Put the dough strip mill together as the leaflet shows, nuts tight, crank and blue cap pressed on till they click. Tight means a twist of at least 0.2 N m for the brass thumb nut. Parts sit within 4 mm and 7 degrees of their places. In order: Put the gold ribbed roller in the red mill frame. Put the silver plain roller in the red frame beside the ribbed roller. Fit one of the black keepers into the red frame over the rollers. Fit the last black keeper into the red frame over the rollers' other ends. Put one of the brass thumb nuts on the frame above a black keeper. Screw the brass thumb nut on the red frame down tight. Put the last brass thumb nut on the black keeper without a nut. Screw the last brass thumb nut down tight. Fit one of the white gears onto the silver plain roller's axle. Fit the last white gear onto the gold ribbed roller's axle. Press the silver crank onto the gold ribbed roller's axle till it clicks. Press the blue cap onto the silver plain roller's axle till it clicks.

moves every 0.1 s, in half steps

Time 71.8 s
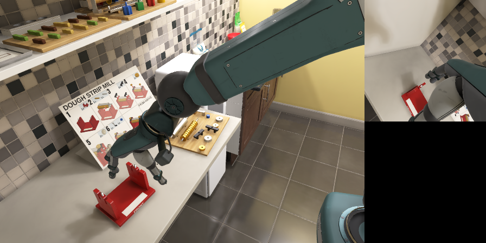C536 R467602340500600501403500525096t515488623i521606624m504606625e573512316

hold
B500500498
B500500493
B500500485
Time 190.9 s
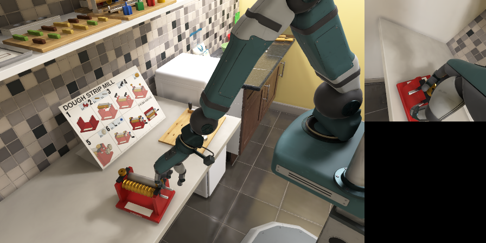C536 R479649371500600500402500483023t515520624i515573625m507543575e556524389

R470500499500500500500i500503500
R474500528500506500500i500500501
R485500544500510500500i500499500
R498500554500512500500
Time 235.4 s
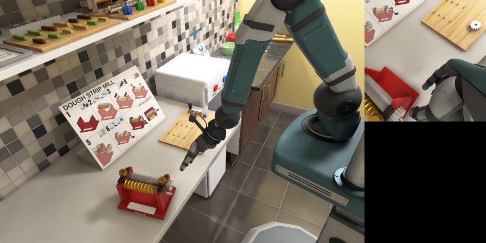C536 R489655395437556446495566575026t515519625i515575625m506543574e554525400

R531506602552450497500
R531506602553450495500
R529508601552450491500
R530512599552448486500
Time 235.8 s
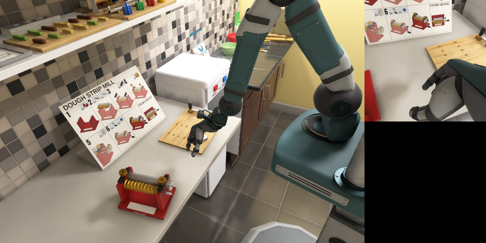C536 R497658419462581455461530587026t515519625i515575625m506543574e557524411

R530512599553448485500
R528512598552446482500
R529514596553444480500
R530516595552444477500
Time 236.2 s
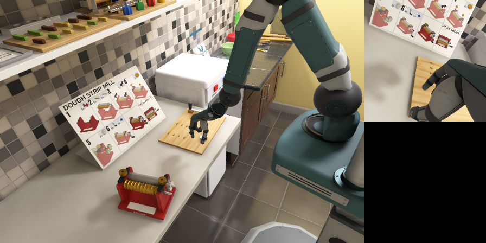C536 R503661441487597480430505572026t515519625i515575625m506543574e558526420

R529520590549446474500
R525526571539456478500
R520530548526470486500
R511520525514486493500
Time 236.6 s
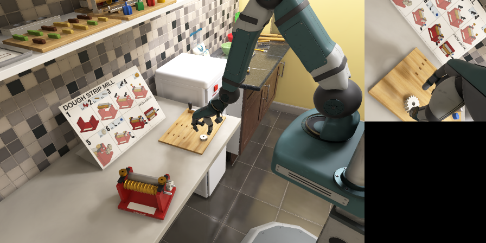C536 R509667457505600508411500546026t515519625i515575625m506543574e556530427

R505508509505496498500
hold
hold
R502520501t500502500i500499500
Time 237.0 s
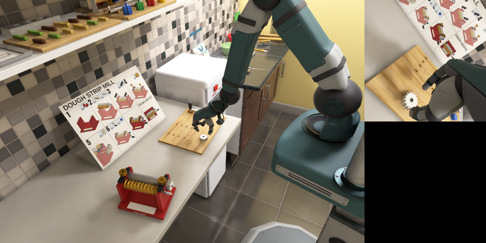C536 R509668458505599510410500544026t515519625i515575625m506543574e556531428

R502540501t500506499i500495499
R499542502t500501500i500499500
R499530502t500505499i500496499
R500516500t500499500i500501500
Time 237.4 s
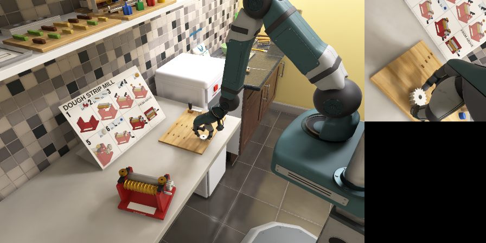C536 R510676458505599510410500545021t515522624i515572625m506543574e550537432

hold
Ri500501501
hold
Rt500504500i500496500
Ri500494500
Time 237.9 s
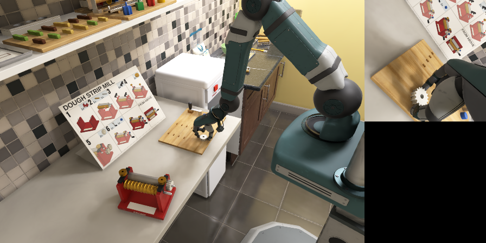C536 R510676458505599510410500545022t515522624i515573626m506543574e550537433

Rt500504500
Rt500504500i500495500
Rt500502500i500496499
Rt500510498i501489497m500500498
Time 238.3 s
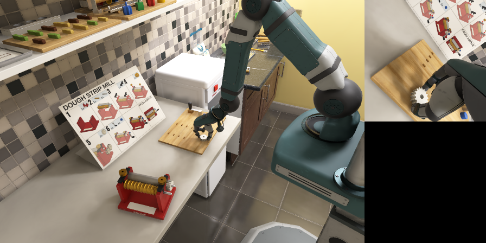C536 R510676458505599510410500545016t515525624i515569626m506543574e550537433

Rt501518495i502482494m501500497
Rt502520494i503481494m501500497
R500496500t502521494i503480494m500500497
R501480498500498500500m500500497
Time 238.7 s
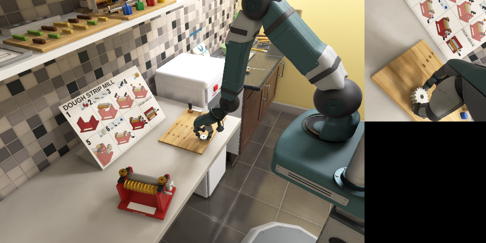C536 R510676458505599510410500545014t515527624i516567625m507543570e550537432

R498466490504494500500m500500497
R484466462514472498500m500500497
R469474429528446495500
R462488399539426496500m500500497
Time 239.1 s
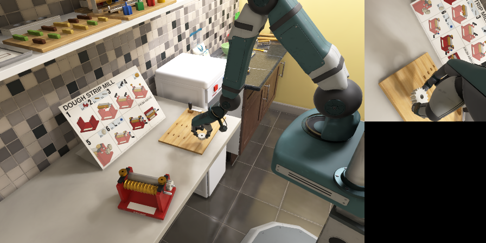C536 R506669451503597522403498524014t515527624i516567625m506544567e552532425

R460498381547416497500
R460506374552412502500
R463510373553414504500m500501498
R469510374555416510500
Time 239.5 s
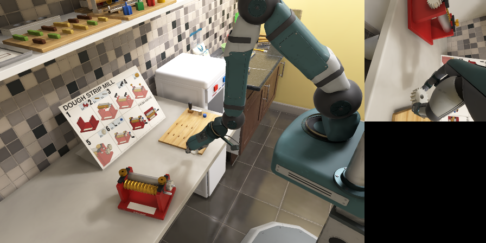C536 R497669427479583552408501461014t515527624i516567625m507544564e542535412

R472508373558418513500
R478504374560420518500
R484500376561424525500
R491496380560428532500
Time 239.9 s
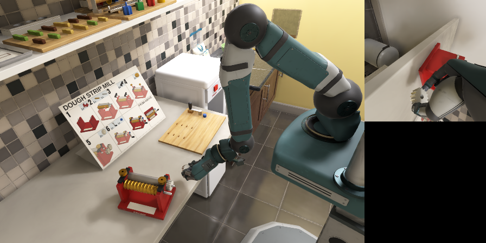C536 R491669401435550557444520419014t515527624i516567625m507545563e532545395

R495494404549444529500
R499496449524472515500
hold
hold
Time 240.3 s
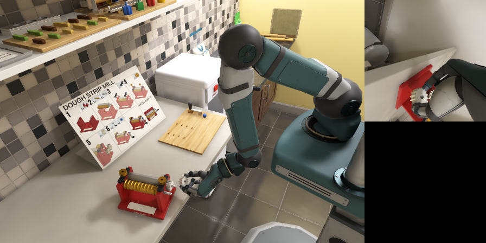C536 R490667388417529547462533413014t515527624i516567625m507545563e529551386

hold
hold
hold
R499500497502498501500
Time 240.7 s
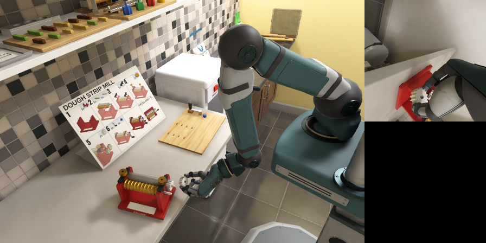C536 R490667388417529547462532413014t515527624i516567625m507545563e529551386

R500500496
hold
hold
hold
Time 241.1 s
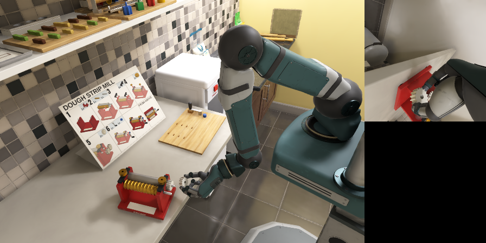C536 R489667387416528547463533413014t515527624i516567625m507545563e529551385

R494506504
R489512510501502498500
R486516511502502496500
R487514509501502498500
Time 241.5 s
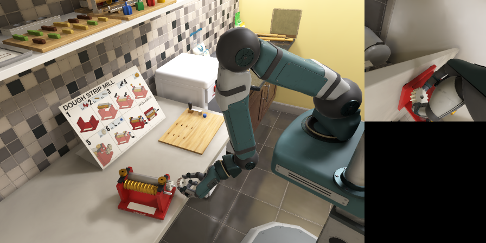C536 R487670389417529548462534414014t515527624i516567625m507545563e528553386

R493508506501502498500
hold
hold
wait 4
R499500502
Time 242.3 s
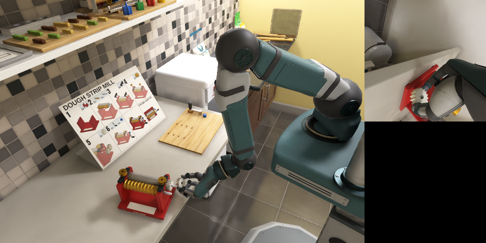C536 R487670390418529549462535414014t515527624i516567625m507545563e527553387

hold
hold
hold
R502496501
R502486501e500488500
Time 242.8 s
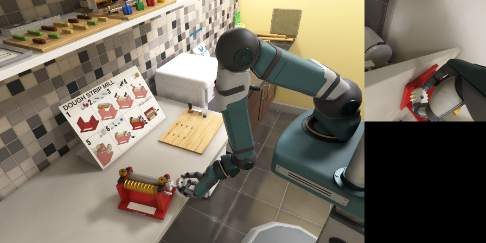C536 R487670390418529549462535414014t515527624i516567625m507545563e527553387

R500472500e498474499
R500460500e498462499
R500452500e503452499
R500444500e508444501
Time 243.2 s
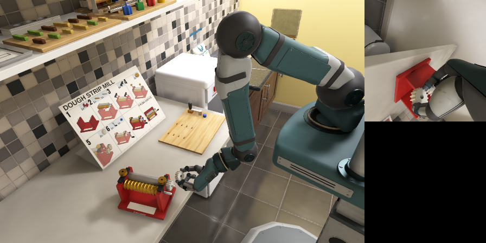C536 R486662390418529549462535414014t515527624i516567625m507545563e528545387

R500450500t503521494i502481494e504450500
R500456500e500456500
R500460500e498460499
R500458500e500458500
